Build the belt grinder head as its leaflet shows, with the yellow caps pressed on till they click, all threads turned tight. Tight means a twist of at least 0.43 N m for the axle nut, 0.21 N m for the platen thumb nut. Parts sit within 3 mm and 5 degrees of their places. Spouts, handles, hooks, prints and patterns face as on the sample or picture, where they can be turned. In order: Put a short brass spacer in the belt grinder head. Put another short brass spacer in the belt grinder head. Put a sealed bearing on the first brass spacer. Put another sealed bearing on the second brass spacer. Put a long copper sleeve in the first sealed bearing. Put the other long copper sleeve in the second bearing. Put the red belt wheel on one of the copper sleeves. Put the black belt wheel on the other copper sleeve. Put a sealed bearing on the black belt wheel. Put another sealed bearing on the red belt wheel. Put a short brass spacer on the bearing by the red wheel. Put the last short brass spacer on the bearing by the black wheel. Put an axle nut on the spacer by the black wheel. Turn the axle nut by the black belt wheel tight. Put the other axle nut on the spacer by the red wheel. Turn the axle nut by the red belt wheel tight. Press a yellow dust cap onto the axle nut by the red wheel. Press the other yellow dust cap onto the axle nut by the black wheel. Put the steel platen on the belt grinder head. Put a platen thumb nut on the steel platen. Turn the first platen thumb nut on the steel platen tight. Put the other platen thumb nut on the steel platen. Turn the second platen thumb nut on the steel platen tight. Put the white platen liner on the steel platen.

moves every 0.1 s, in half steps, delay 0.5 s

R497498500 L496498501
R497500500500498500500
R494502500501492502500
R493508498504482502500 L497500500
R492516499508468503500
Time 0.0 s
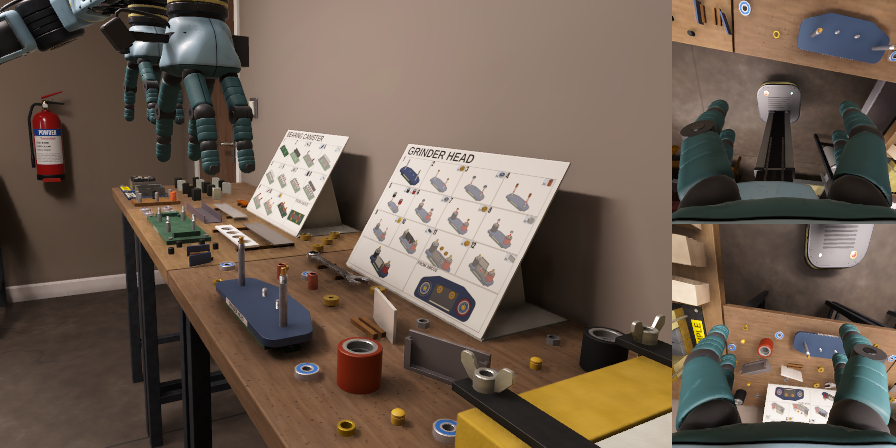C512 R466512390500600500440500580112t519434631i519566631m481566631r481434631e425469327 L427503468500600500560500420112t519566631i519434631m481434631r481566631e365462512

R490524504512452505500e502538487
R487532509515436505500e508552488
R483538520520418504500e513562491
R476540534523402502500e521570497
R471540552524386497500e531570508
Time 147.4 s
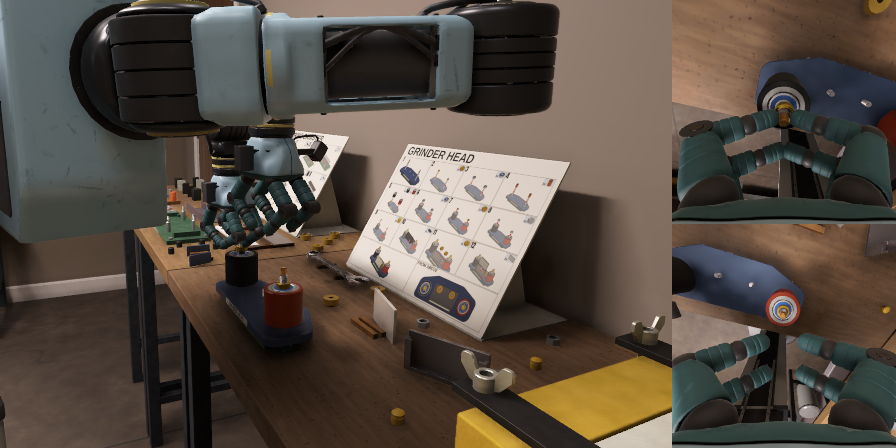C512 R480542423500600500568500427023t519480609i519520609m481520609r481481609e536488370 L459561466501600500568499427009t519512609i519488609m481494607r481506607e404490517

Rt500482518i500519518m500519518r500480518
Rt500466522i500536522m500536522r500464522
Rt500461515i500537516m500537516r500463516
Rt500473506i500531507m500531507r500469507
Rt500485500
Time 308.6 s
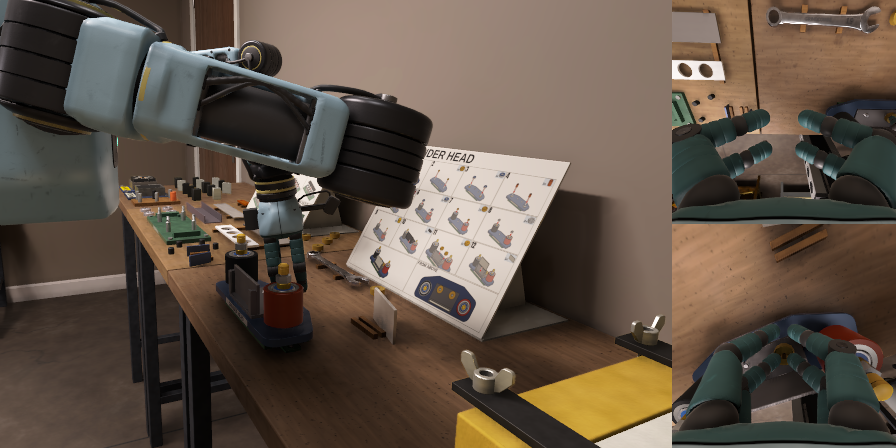C512 R485565443513599499493500400007t519489631i519511631m481511631r481489631e509510374 L464532516500600499548499412024t519520609i519480609m481481609r481520609e391484538

hold
hold
R497500497
R499494498499494498500
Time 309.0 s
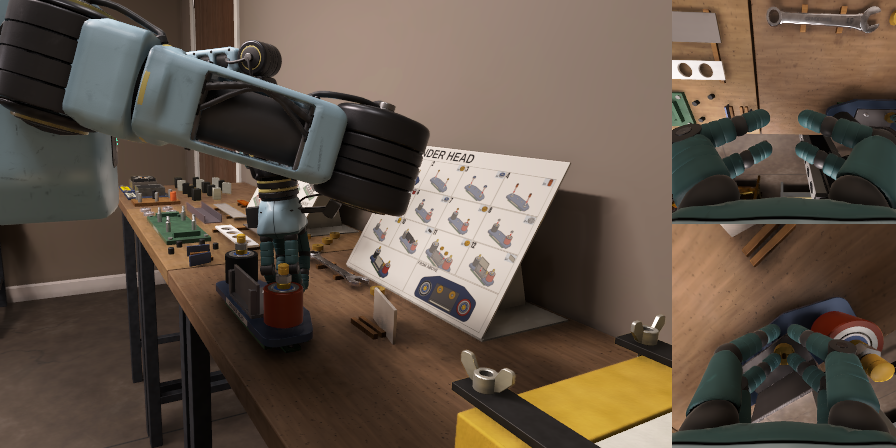C512 R485565443513599498482500402007t519489631i519511631m481511631r481489631e509511374 L464532516501600499548499412024t519520609i519480609m481481609r481520609e391484538

R498492504499460496500r500500501
R498492510501418492500
R495494512504382489500
R492496515504362489500m500500499r500500499
R488498513506352489500
R486498512508348491500
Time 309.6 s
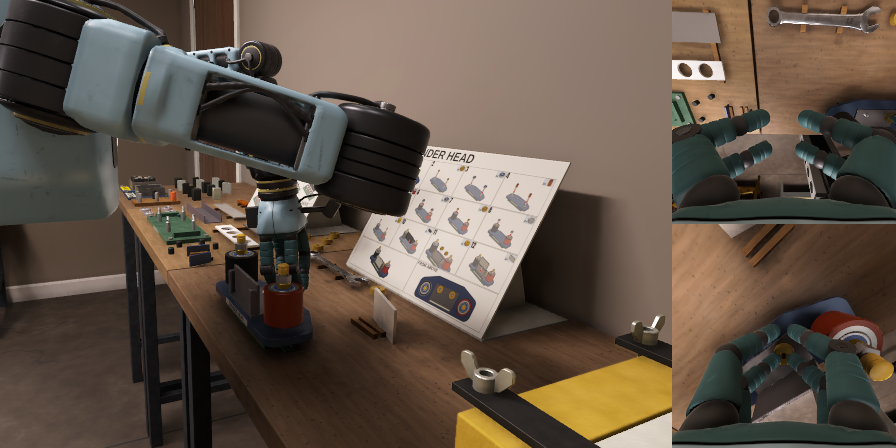C512 R485565443513599498484500401007t519489631i519511631m481511631r481488631e509511374 L464532516500600499548499412024t519520609i519480609m481481609r481520609e391484538

R482498507510346494500e508472451
R481496503512344495500
R480496499513344497500
R482498494513346499500
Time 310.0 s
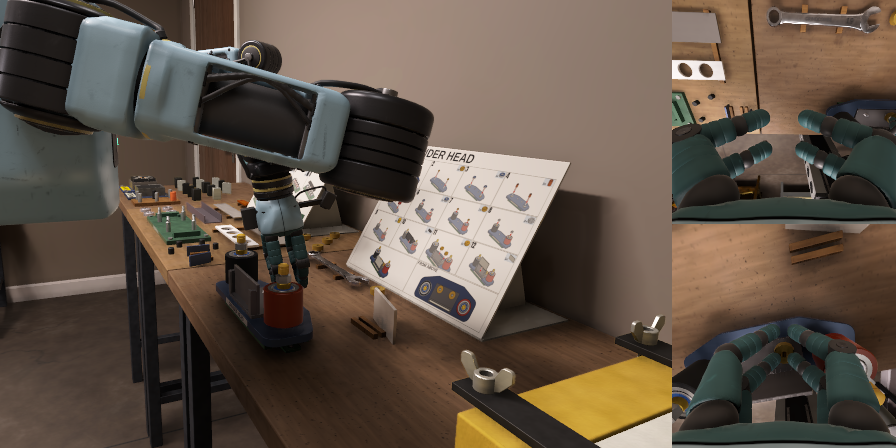C512 R484564445516598509546500411007t519489631i519511631m481512631r481488632e510506372 L464532516501600499548499412024t519520609i519480609m481481609r481520609e391484538

R483498493513346502500
R486500491512354505500
R491506492510394505500
R495514497505446503500
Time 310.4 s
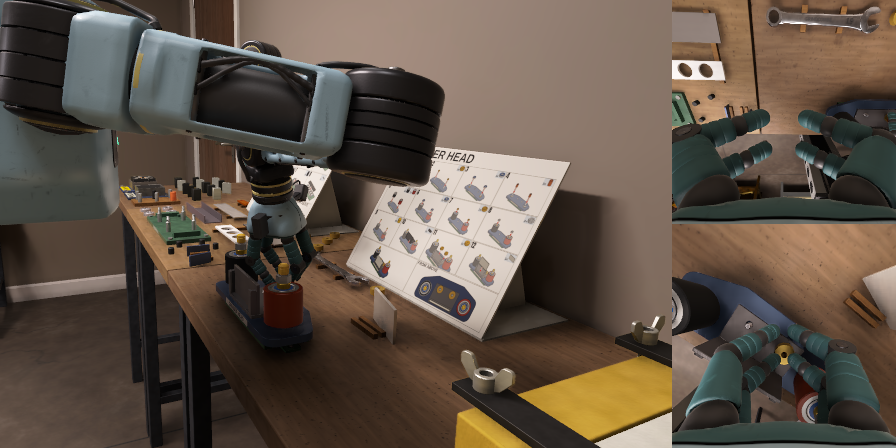C512 R481564447505597524598500478007t519489631i519511631m481512631r481488631e511502364 L464532516500600499548499412024t519520609i519480609m481481609r481520609e391484538

R500514500500516500500
R505512503495574497500
R510512505492618497500m500500501
R514512504490640498500r500500501
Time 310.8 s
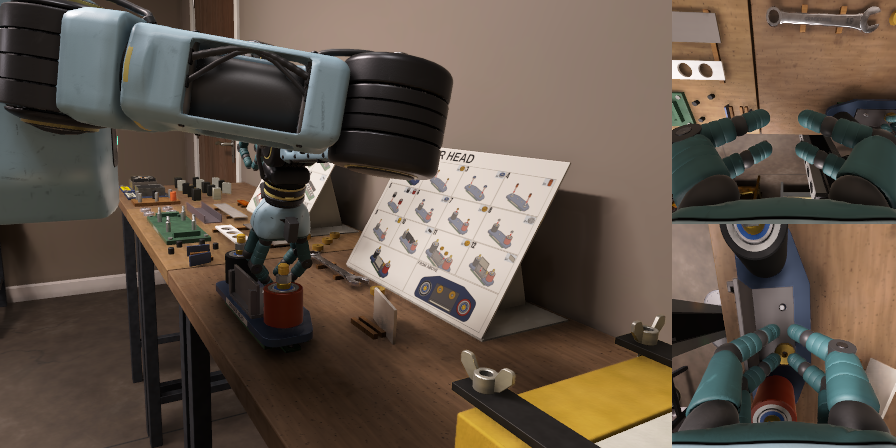C512 R478564446482595525581500558007t519489631i519511631m481512631r481488631e511502360 L464532516500600499548499412024t519520609i519480609m481481609r481520609e391484538

R517512501492652499500
R519512497490656501500
R518512493491658502500
R516512488491658505500r500500501e494526548
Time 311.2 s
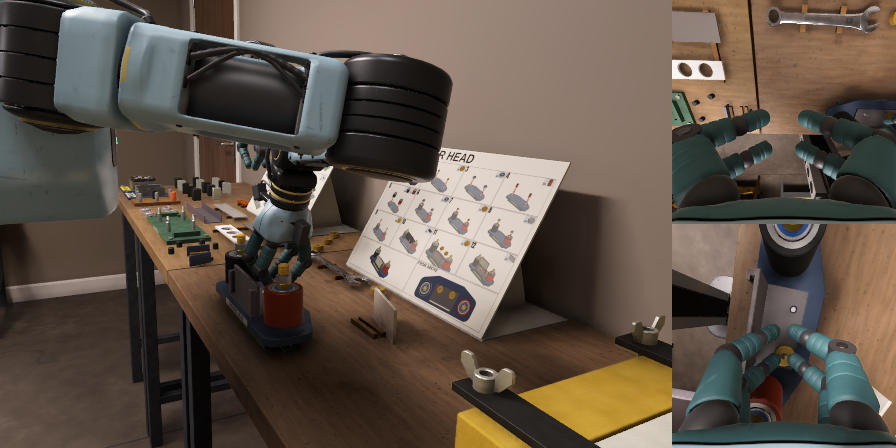C512 R478565447485595526586500551007t519489631i519511631m481512630r481489630e511502361 L464532516501600499548499412024t519520609i519480609m481481609r481520609e391484538

R515510484492658507500m500501501e493524543
R513510481495658507500
R507510478497658508500m500501502
R504510478498650507500
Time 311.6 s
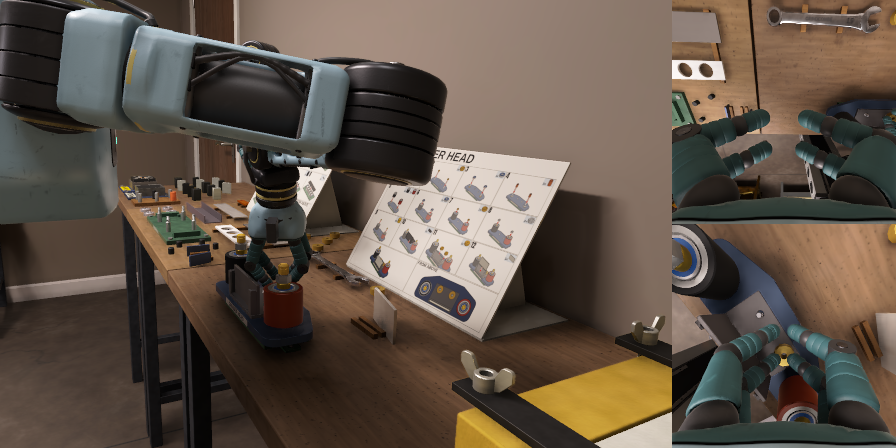C512 R482565447506597523596500472007t519489631i519511631m481511631r481488631e511505367 L464532517500600499548499412024t519520609i519480609m481481609r481520609e391484538

R501502483498608504500r500500501
R499494490498554501500
R498492501499484496500m500502501r500501501
R498492507501428492500
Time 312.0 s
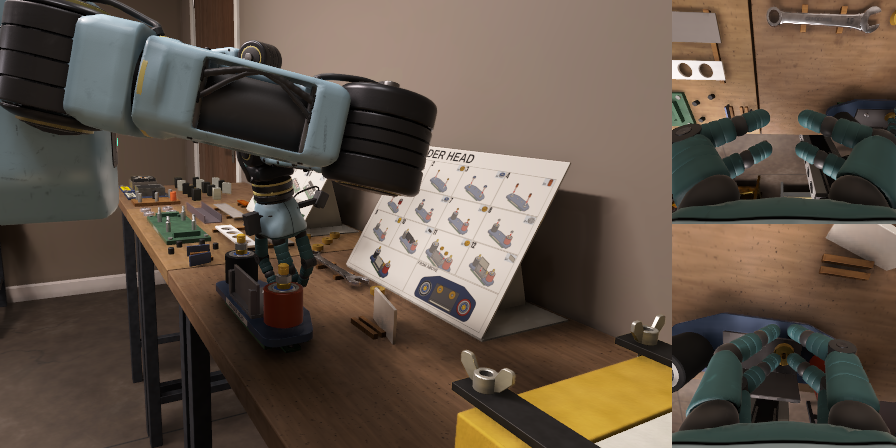C512 R484565445515599507539501408007t519489631i519511631m481511631r481488631e510508373 L464532517500600499548499412024t519520609i519480609m481481609r481520609e391484538

R495494512504384489500m500501499r500500499
R492496515505362490500m500500499
R488498513506352489500
R486498512508348491500
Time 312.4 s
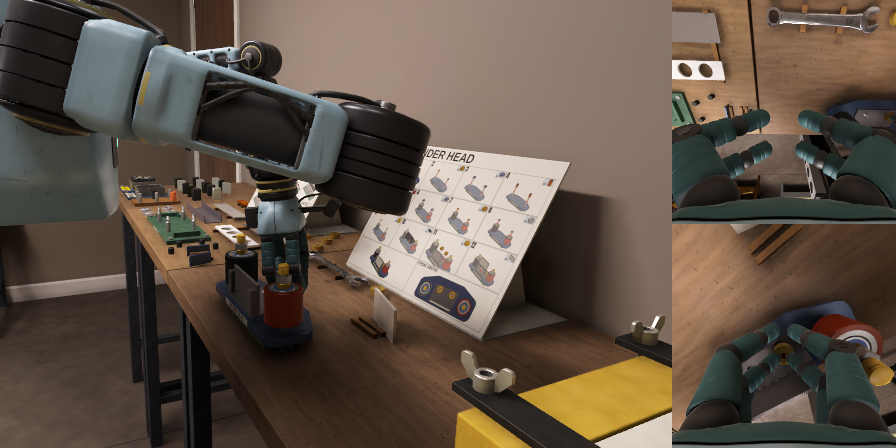C512 R485565443513599498486500401007t519489631i519511631m481511632r481488632e509511374 L464532516500600499548499412024t519520609i519480609m481481609r481520609e391484538

R482498507509346492500
R481498503512346495500
R480498499513346497500
R483498496514346501500
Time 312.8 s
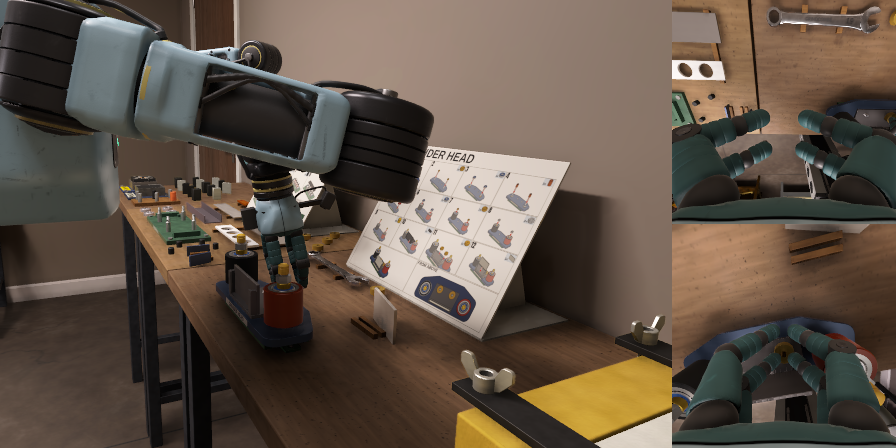C512 R484564445516598509546500411007t519489631i519511631m481512631r481489631e510507372 L464532516501600499548499412024t519520609i519480609m481481609r481520609e391484538

R483498493514344504500
R486496491512352505500
R489496494510394505500
R493498495505440503500
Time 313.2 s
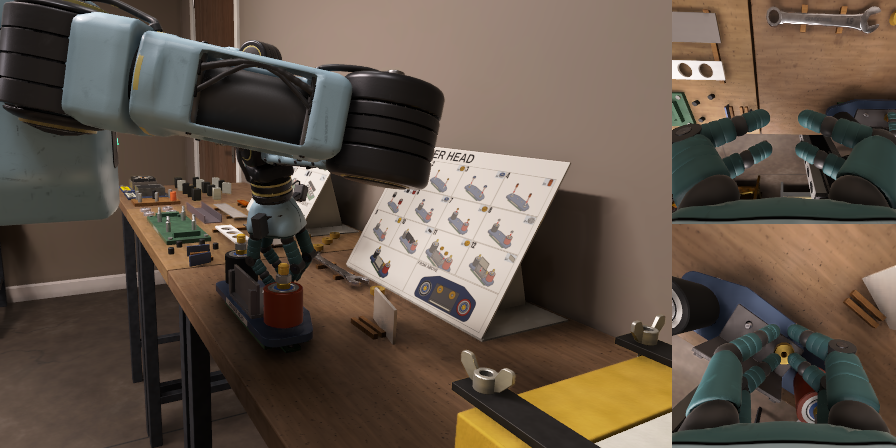C512 R481564447505597524597500478007t519489631i519511631m481512631r481488631e511503364 L464532516500600499548499412024t519520609i519480609m481481609r481520609e391484538

hold
hold
hold
hold
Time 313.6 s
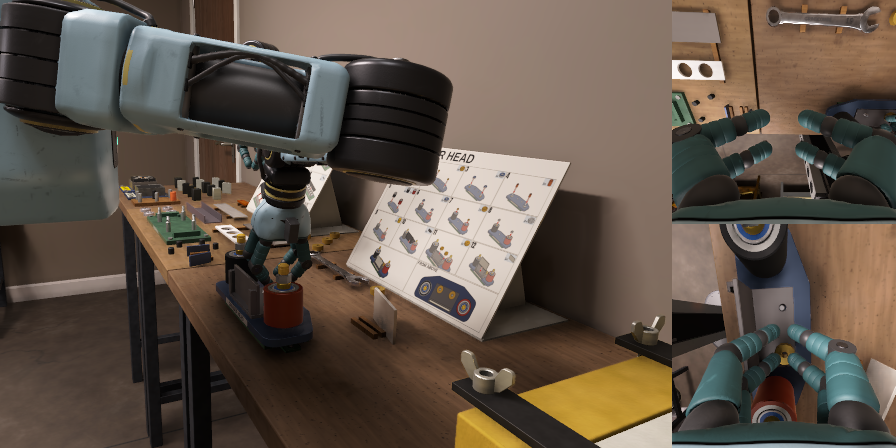C512 R478564446482595525581500558007t519489631i519511631m481512631r481488631e511502360 L464532516500600499548499412024t519520609i519480609m481481609r481520609e391484538

R499508498
R499516498500508500500
R503516500497542497500
R507512502495582497500
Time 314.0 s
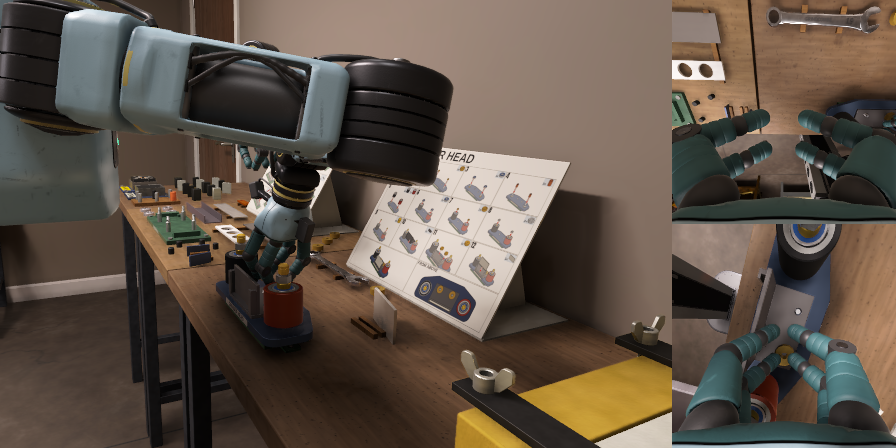C512 R477564446476594523570500571007t519489631i519511631m481512631r481488631e511503360 L464532516500600499548499412024t519520609i519480609m481481609r481520609e391484538

R511512504492618497500
R515512502490640498500
R517512498490650501500r500500501e499512533
R517512496490656501500
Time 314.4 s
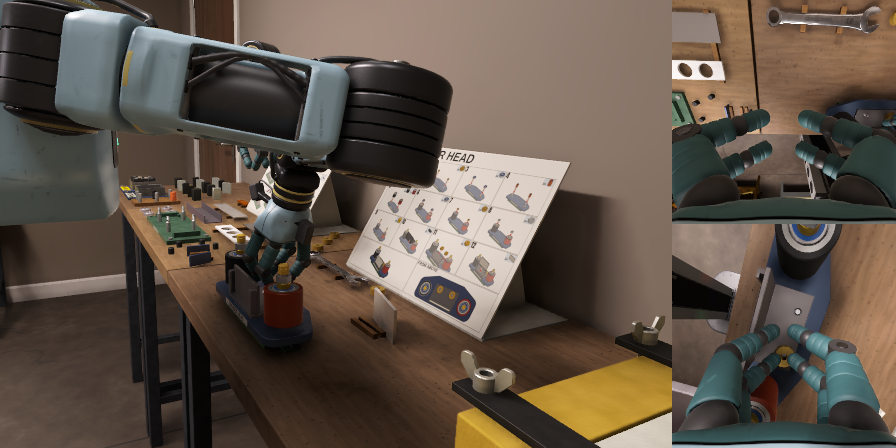C512 R478564446478595524574500567007t519489631i519511631m481511631r481488631e511503360 L464532516501600499548499412024t519520609i519480609m481481609r481520609e391484538

R518512490490656504500
R518512487491658505500
R515510484492658507500m500501501
R513510481494658508500
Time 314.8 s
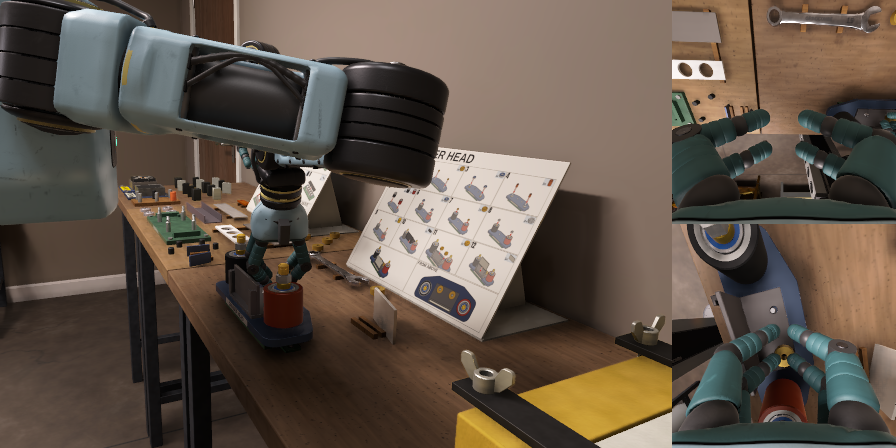C512 R480565448499596526600500503007t519489631i519511631m481511630r481488630e511504363 L464532517501600499548499412024t519520609i519480609m481481609r481520609e391484538

R507510478497656508500m500501502
R504510478497648508500r500499501
R501502480498608504500
R499494490498554501500r500499501
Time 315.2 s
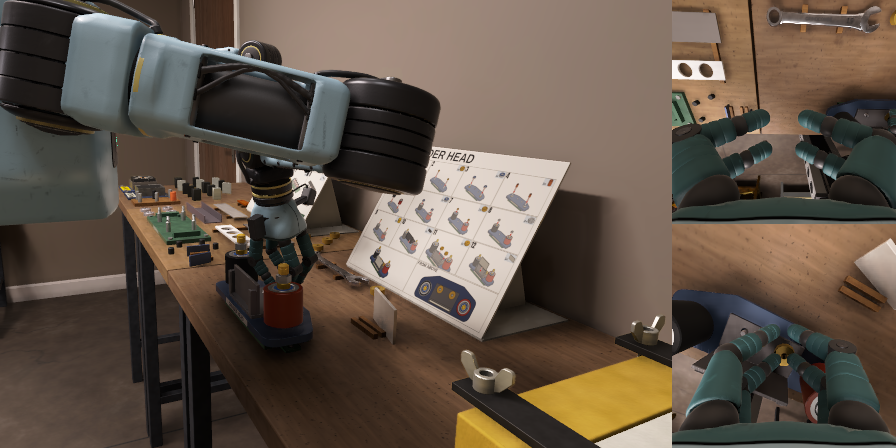C512 R484565446514598514567501425007t519489631i519511631m481511630r481489631e510507370 L464532516500600499548499412024t519520609i519480609m481481609r481520609e391484538

R497492500500484497500m500502501
R497492508502426493500m500503501
R495494512502384490500m500501500
R493496514504362489500m500500499r500501499
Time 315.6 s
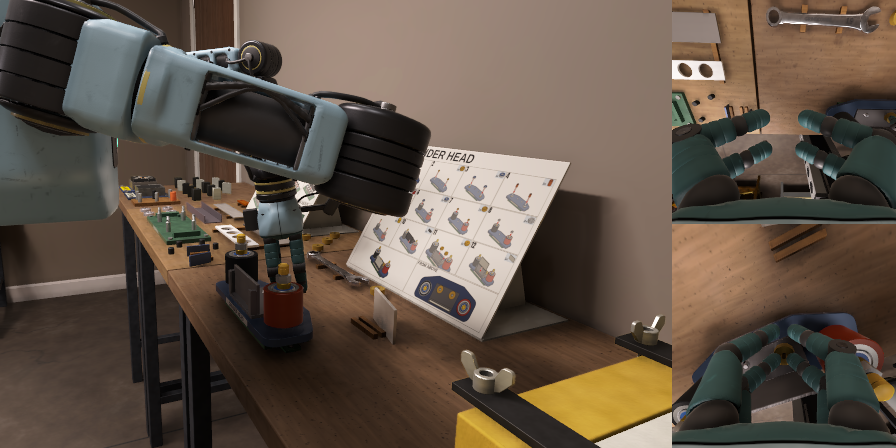C512 R485565443514599499492500400007t519489631i519511631m481510631r481489631e509512373 L464532516500600499548499412024t519520609i519480609m481481609r481520609e391484538

R491498514506352489500
R485498510508348491500
R482498507509346492500
R481498503512346495500
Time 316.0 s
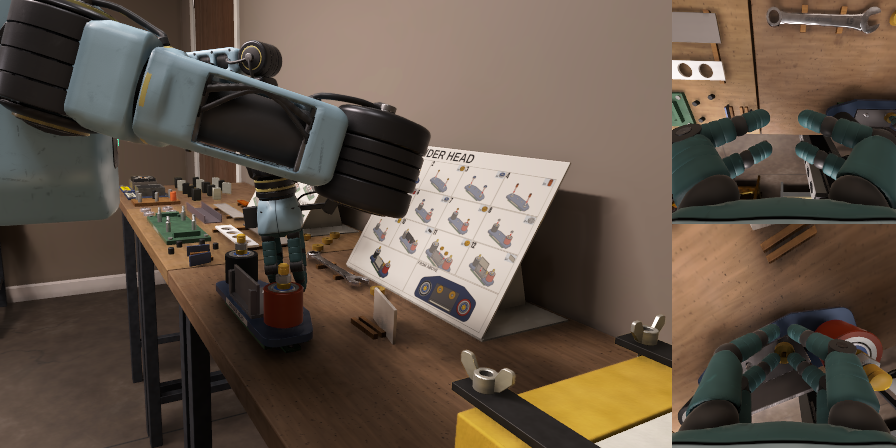C512 R484564444516599503518501402007t519489631i519511631m481512632r481488632e509510373 L464532517500600499548499412024t519520609i519480609m481481609r481520609e391484538

R482498500513344497500
R480498496514346501500
R483496493513346502500
R486498491512354505500
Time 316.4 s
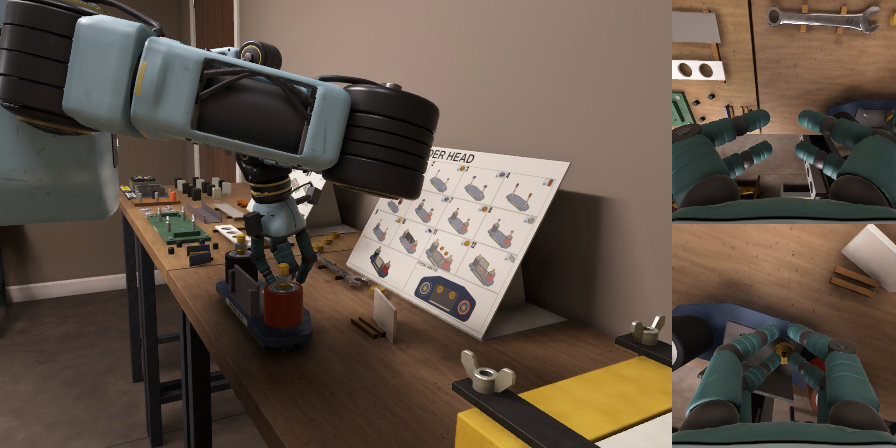C512 R483564447511597519585500448007t519489631i519511631m481512631r481489631e511506368 L464532516500600499548499412024t519520609i519480609m481481609r481520609e391484538

R491506492510394505500
R493514495505446503500
R500514500500516500500e500500500
R503512503495574497500
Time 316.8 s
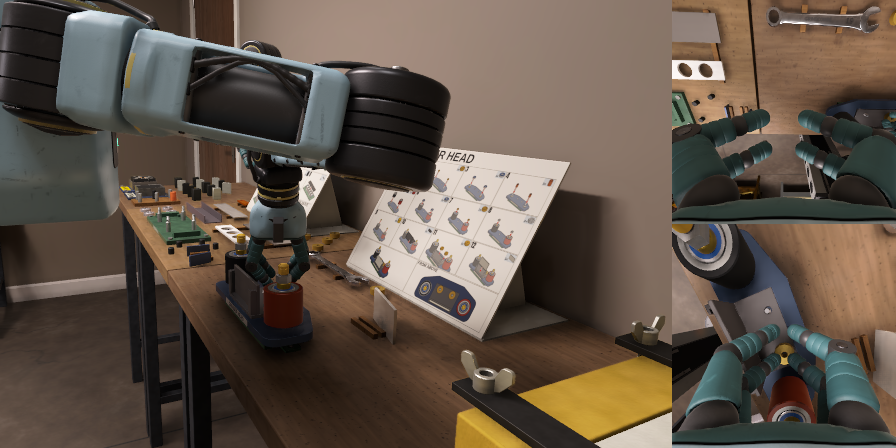C512 R479564447491596527595500532007t519489631i519511631m481512631r481489631e511504361 L464532516500600499548499412024t519520609i519480609m481481609r481520609e391484538

R510512505492618497500
R514512504490640498500
R517512501490652501500m500500501r500499501
R519512497490656501500
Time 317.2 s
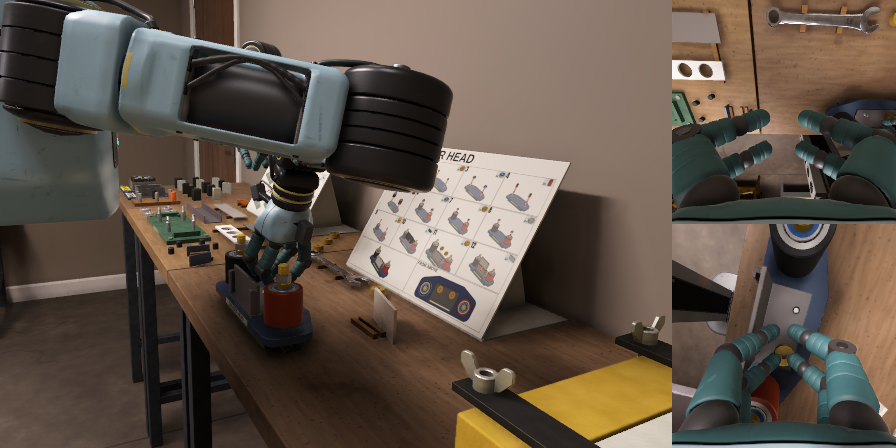C512 R478565446479595524574500567007t519489631i519511631m481511631r481489631e511504360 L464532516500600499548499412024t519520609i519480609m481481609r481520609e391484538

R518512493491658502500
R516510488491658505500
R514510485492658507500
R511510482494658508500m500501502r500499502
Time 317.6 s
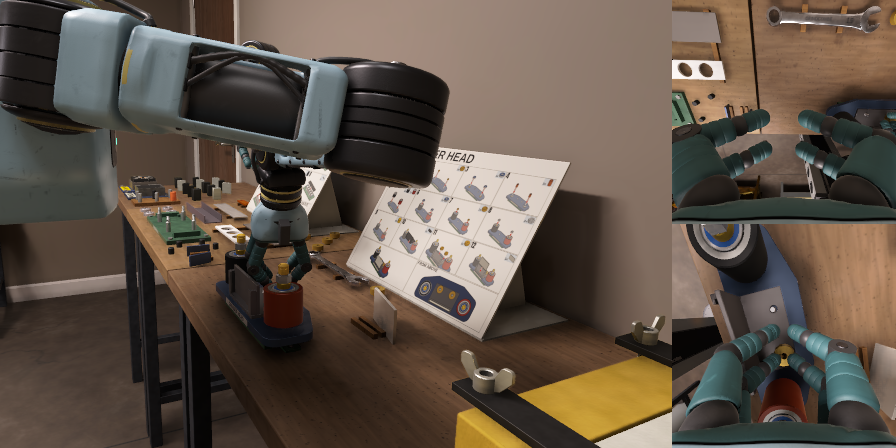C512 R480565447499597526600500504007t519489631i519511631m481511630r481489630e511504363 L464532517501600499548499412024t519520609i519480609m481481609r481520609e391484538

R507510478497656508500
R504510478498650507500
R500510482498608504500
R498510489498562501500
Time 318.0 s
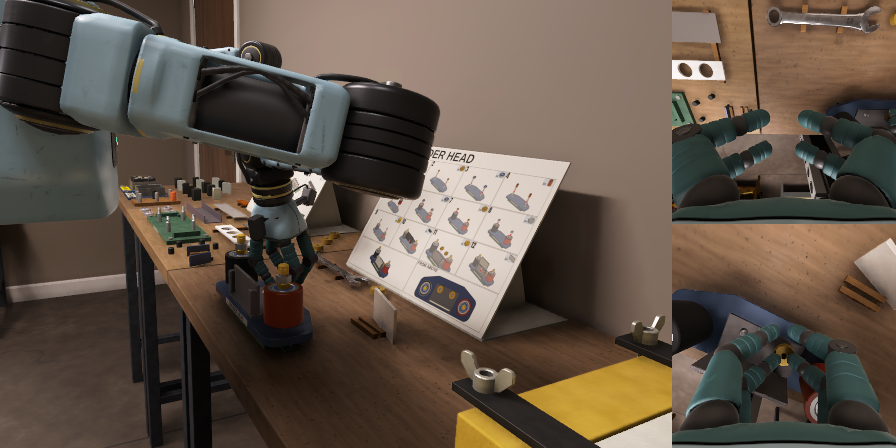C512 R484565446514598513567501426007t519489631i519511631m481511630r481489631e510508370 L464532517500600499548499412024t519520609i519480609m481481609r481520609e391484538

hold
R499510496m500502501
hold
Rr500498500
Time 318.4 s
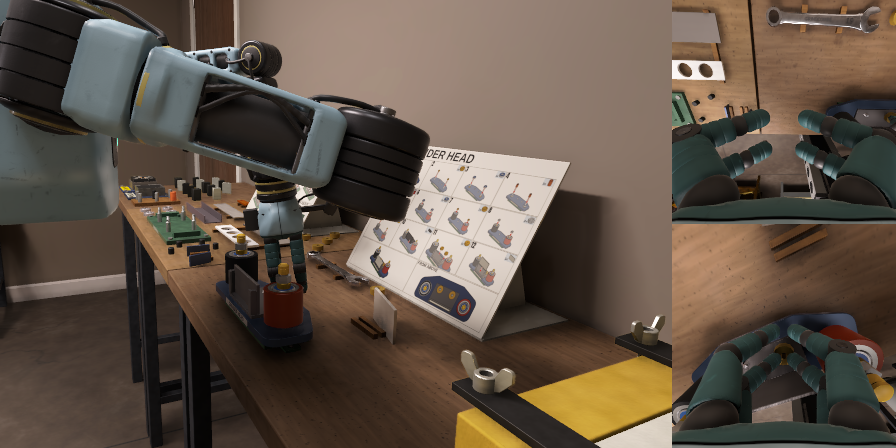C512 R485565443513599499493500400007t519489631i519511631m481511631r481489631e508513373 L464532516501600499548499412024t519520609i519480609m481481609r481520609e391484538

R499506498
R499498498m500502500
R498494501502480496500
R498492507502440493500
